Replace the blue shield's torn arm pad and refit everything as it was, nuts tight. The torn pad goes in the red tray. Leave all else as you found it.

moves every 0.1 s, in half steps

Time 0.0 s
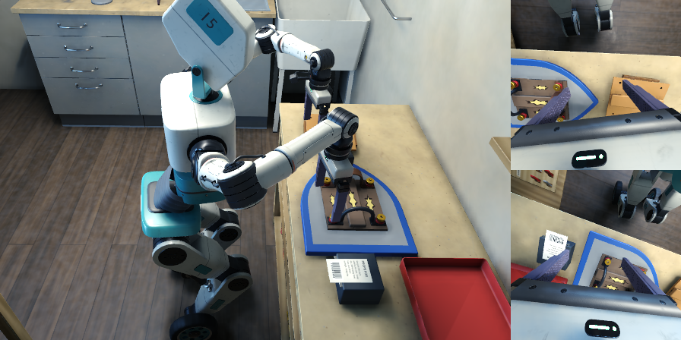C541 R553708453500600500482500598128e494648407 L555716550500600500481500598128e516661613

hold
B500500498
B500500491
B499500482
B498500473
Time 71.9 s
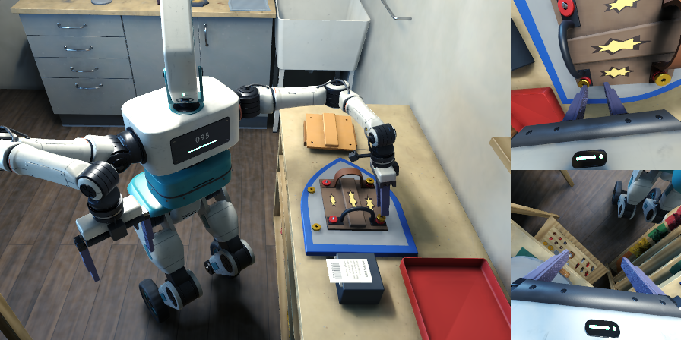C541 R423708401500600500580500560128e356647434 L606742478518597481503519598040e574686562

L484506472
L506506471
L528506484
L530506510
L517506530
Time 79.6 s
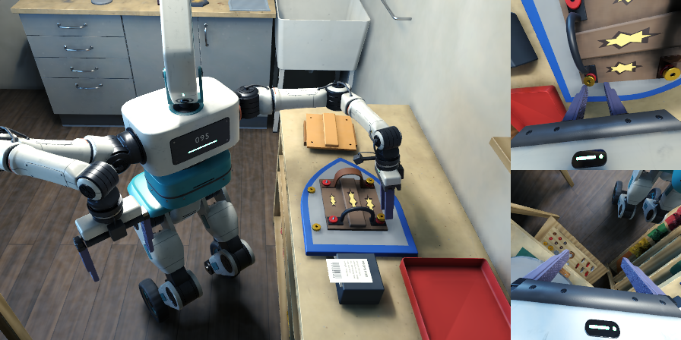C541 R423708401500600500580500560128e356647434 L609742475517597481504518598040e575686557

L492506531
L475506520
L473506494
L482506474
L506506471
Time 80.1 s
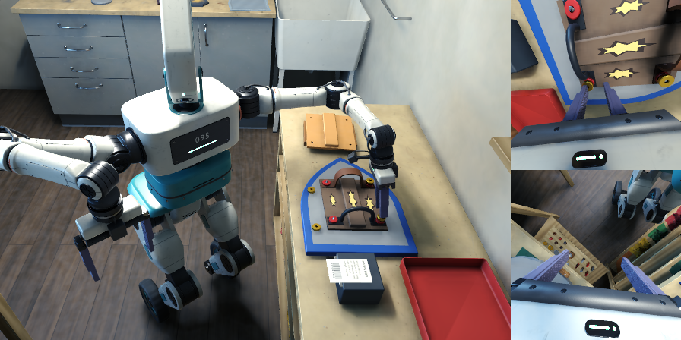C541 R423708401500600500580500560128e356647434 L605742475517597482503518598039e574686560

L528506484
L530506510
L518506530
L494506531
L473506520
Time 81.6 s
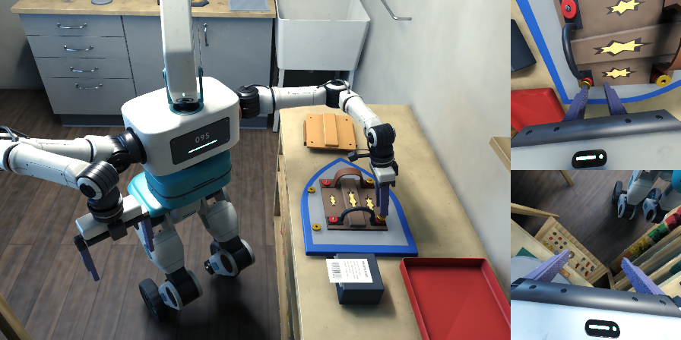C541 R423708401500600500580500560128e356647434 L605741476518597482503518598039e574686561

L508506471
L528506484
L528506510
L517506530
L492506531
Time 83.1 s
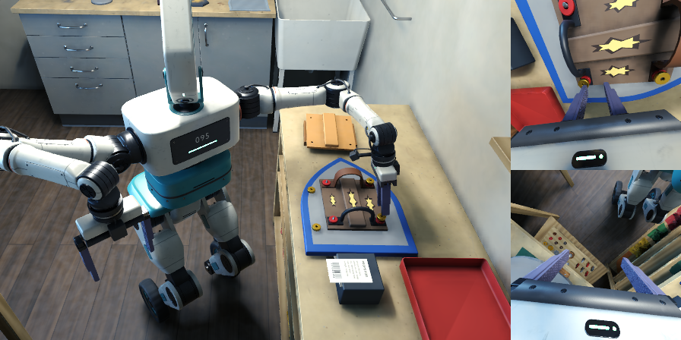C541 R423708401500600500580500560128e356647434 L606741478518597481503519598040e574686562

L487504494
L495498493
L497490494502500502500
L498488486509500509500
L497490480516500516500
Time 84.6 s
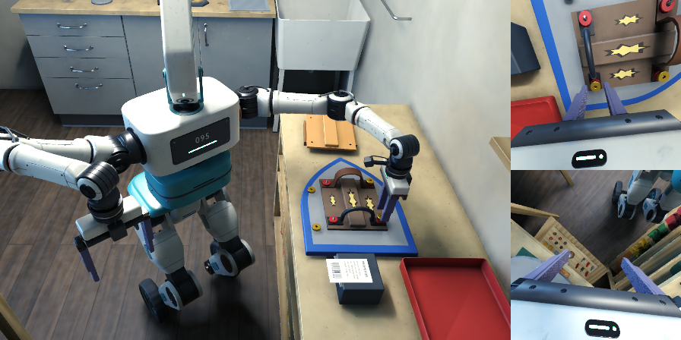C541 R423708401500600500580500560128e356647434 L604739471500600500501500600040e573683539

hold
hold
hold
L500500500
hold
L500500500500500500461
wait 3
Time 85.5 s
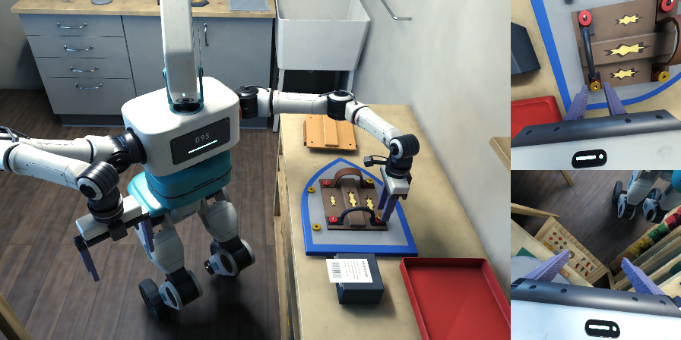C541 R423708401500600500580500560128e356647434 L604739471500600499501501600027e573683539

hold
hold
L500500500500506500500
L500502498502534500500
L497506496502562500500
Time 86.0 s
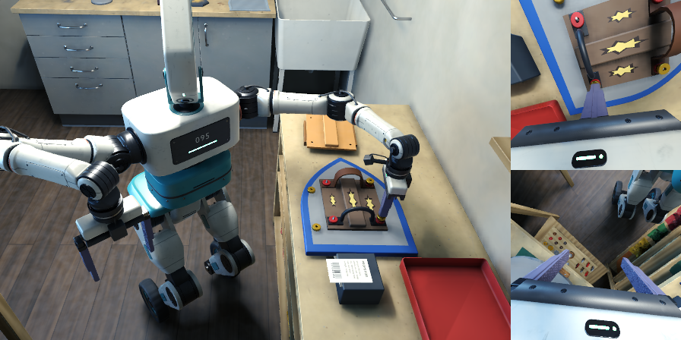C541 R423708401500600500580500560128e356647434 L604740471500600500519500598000e573683539

L498504498500576502500
L500502500500580502500
L500500500500580500500
L500500498500572498500
L500506500500544500500
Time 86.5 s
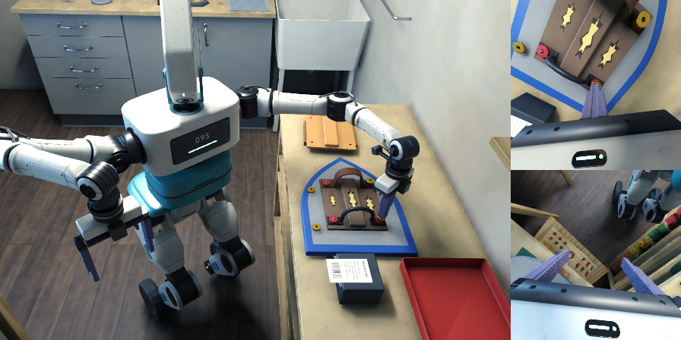C541 R423708401500600500580500560128e356647434 L604740470500600500578500563000e573684538

L500512500500508500500
L500510500500454500500e500496502
L500506500500408500500
L498506500500388500500
L498506498500384500500
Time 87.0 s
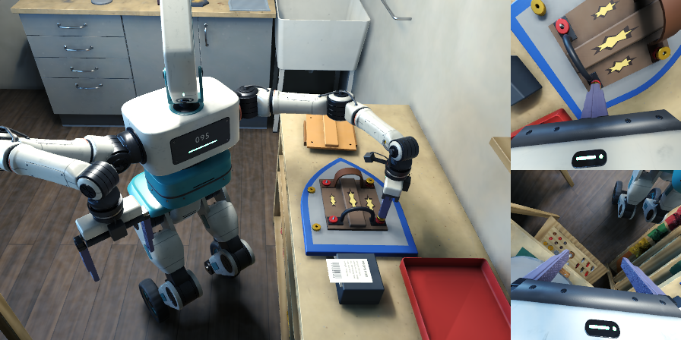C541 R423708401500600500580500560128e356647434 L604741471500600500524500597000e573683539

L500506498500384500500
L500506498500384500500
L500506498500382500500
L500506500500382500500
L502506500500384500500
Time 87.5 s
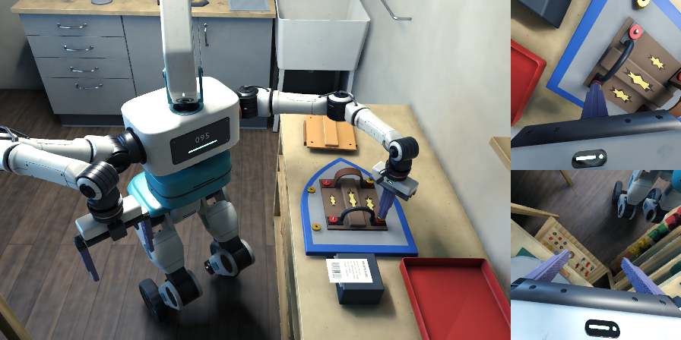C541 R423708401500600500580500560128e356647434 L603741470500600500433500574000e573683538

L502506500500384500500
L502506500500384500500e500494500
L502506500500384500500
L500506500500382500500
L500506502500382500500
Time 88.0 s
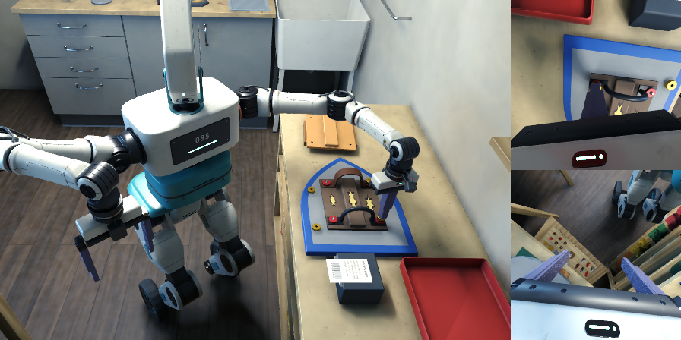C541 R423708401500600500580500560128e356647434 L604741470500600500403500474000e573683538

L498508502500384500500
L498508500500384500500
L498508498500384502500
L498508498500384502500
L500506500500384500500
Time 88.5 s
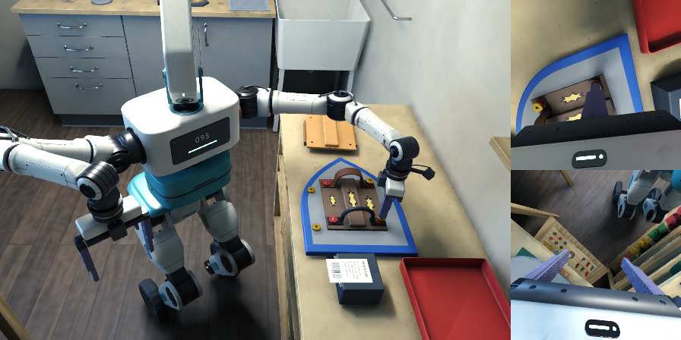C541 R423708401500600500580500560128e356647434 L604741470500600500489500401000e573683538

L500506500500384500500
L500506500500384500500
L500506500500384500500e500494500
L500506498500384500500
L500506498500392500500
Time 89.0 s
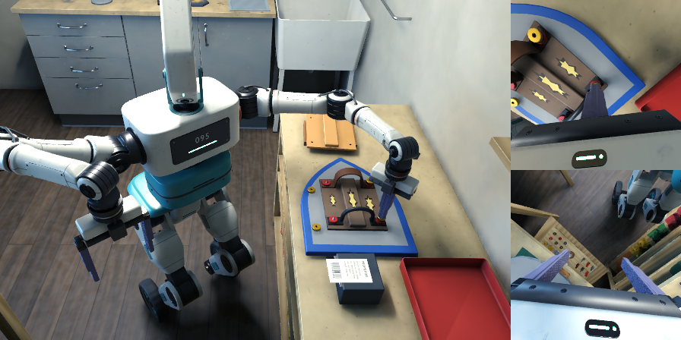C541 R423708401500600500580500560128e356648434 L604741470500600500583500444000e573682539

L500500500500432500500
L500494500500482500500
L500492500500542500500
L500494500500588500500
L500498500500608500500
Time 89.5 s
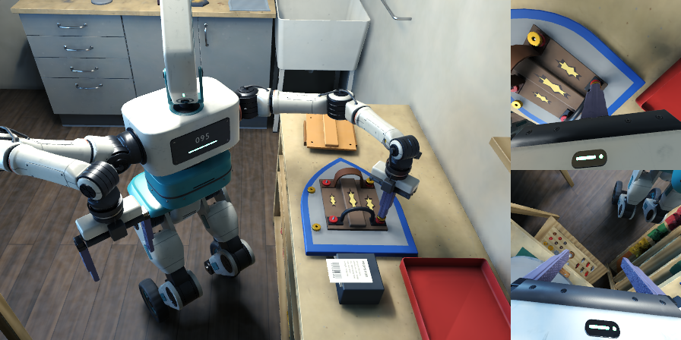C541 R423708401500600500580500560128e356648434 L604740470500600500566500425000e573682538

L500500500500610500500
L500502500500610500500
L500502500500612500500
L500500500500612500500
L500500500500602500500
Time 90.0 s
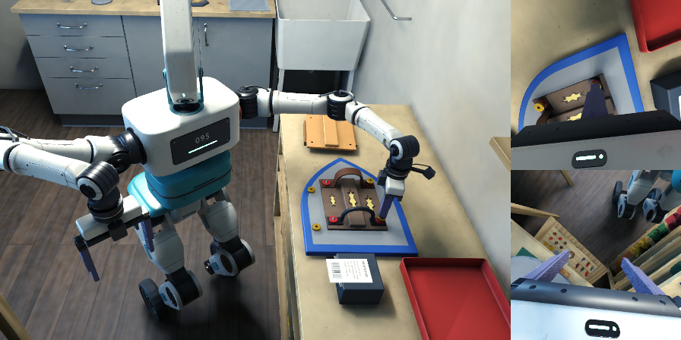C541 R423708401500600500580500560128e356648434 L604740470500600500467500406000e573683538

L500500500500564500500
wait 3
L500500500500500500500
hold
hold
L500500500500500500539
hold
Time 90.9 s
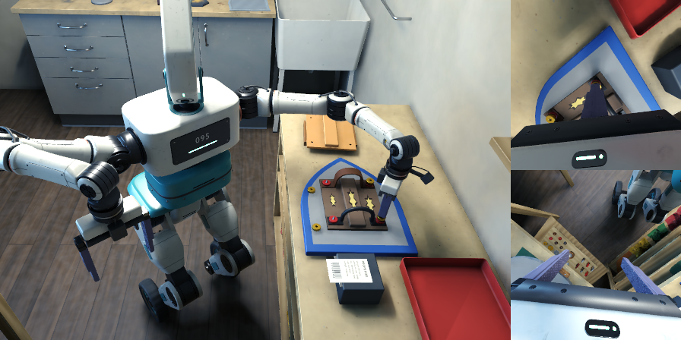C541 R423708401500600500580500560128e356648434 L604740471500600500450500413000e573683538

hold
hold
hold
hold
L500504500
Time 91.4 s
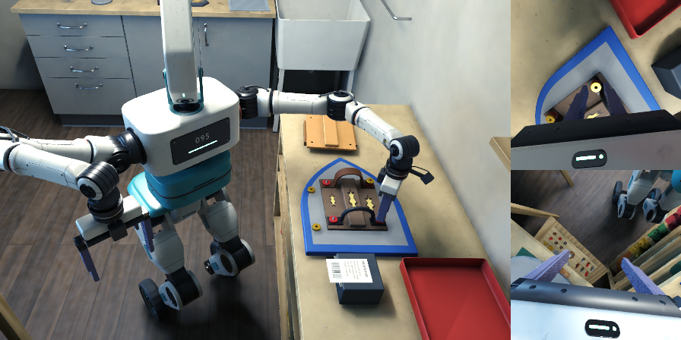C541 R423708401500600500580500560128e356648434 L604740470500600500450500413039e573683538

L500512500
L500516500
L500516500
L500512500
hold
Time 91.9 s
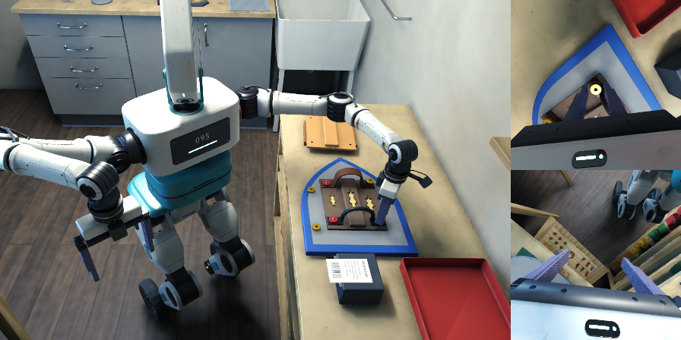C541 R423708401500600500580500560128e356648434 L604743470500600500450500413039e573684539

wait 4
L500500500500500500461
hold
hold
L500500500500494500500
L500500500500462500500
L500500500500428500500e500494500
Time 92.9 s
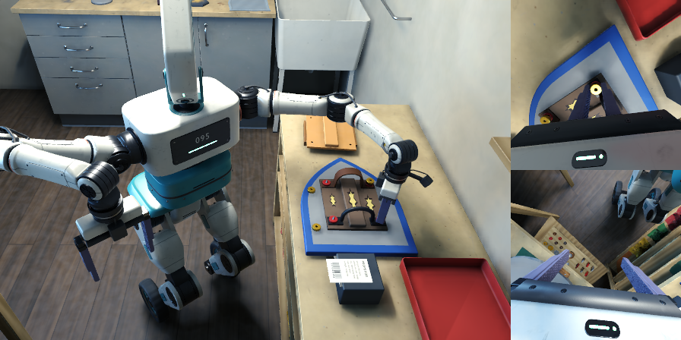C541 R423708401500600500580500560128e356648434 L604743470500600500461500408026e573684539

L500500500500414500500
L500500500500412500500
L500500500500412500500
L500500500500420500500
L500494500500450500500
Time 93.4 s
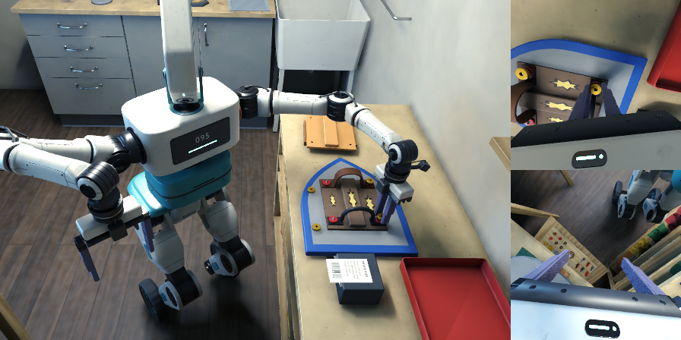C541 R423708401500600500580500560128e356647434 L604743470500600500534500406026e573684539

L500490500
L500492500
L500496500500500500500
hold
hold
hold
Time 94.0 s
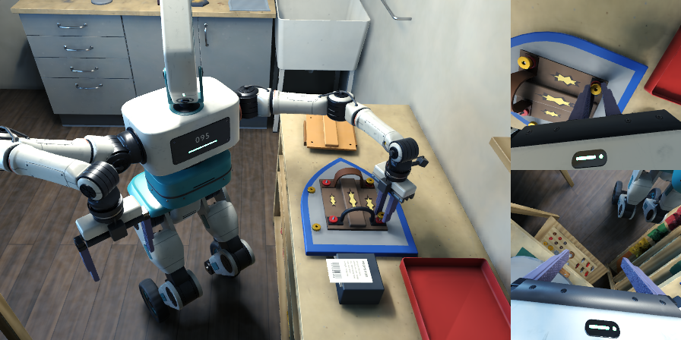C541 R423708401500600500580500560128e356647434 L604742471500600500547500412026e573683539

L500488500500504500500
L504478501500508500500
L511480506500524500500
L518490512500540500500
L524496513500546500500
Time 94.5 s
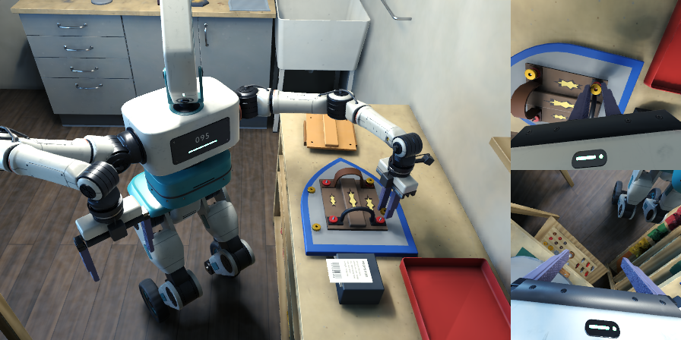C541 R423708401500600500580500560128e356647434 L606738472500600500531500405026e573682538

L524500513500548500500
L524500513500550498500
L524500513500550498500
L524500513500550500500
L524500513500548500500
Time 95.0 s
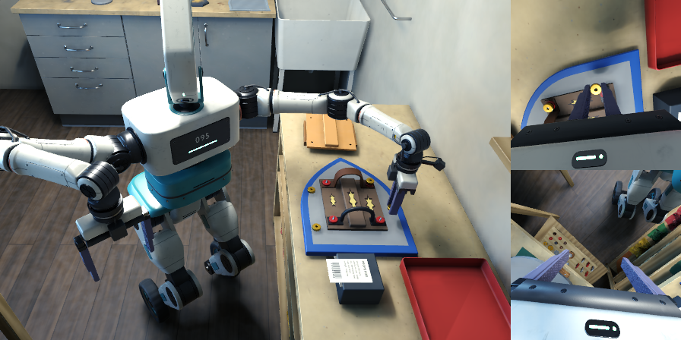C541 R423708401500600500580500560128e356647434 L613738476500600500484500401026e573682538

L524504513500548500500
L522512511500548500500
L515536508500534498500
L509554505500516498500
L502548502500506500500
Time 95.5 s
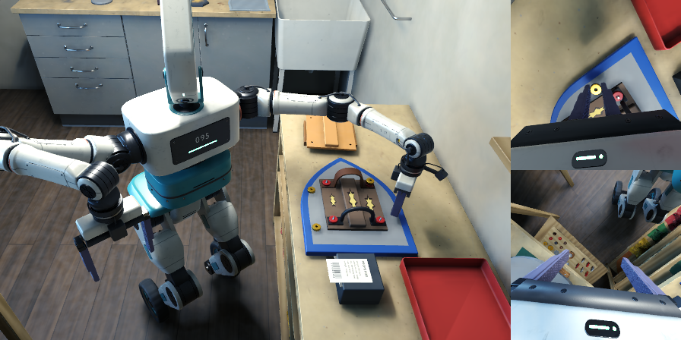C541 R423708401500600500580500560128e356647434 L617745478500600500451500413026e573685539

L500530500
L500514500
hold
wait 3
L500500500500500500513
hold
